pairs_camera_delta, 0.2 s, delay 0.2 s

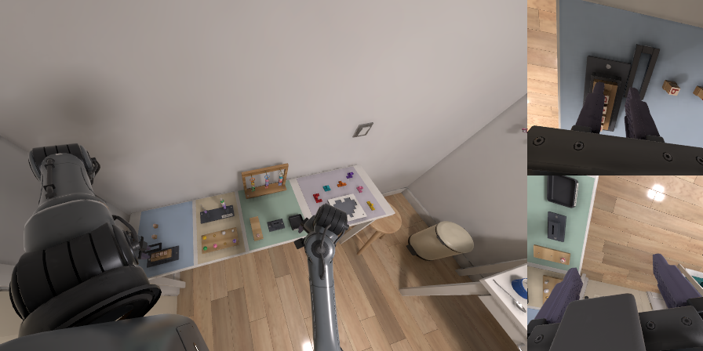R 180 238 644, 0 57 82, 66 62 -43, 94. L -555 365 828, 0 58 82, -25 -79 56, 29. Base. Camera 964, 0 -57 -82

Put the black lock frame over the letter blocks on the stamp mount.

R: position x=+0 y=+0 z=+0 | L: position x=-51 y=-12 z=+26 rotation rx=+0.5 ry=-0.3 rz=-0.3 grip=+23 | base forward=+0 left=+0 turn_left=+0.0
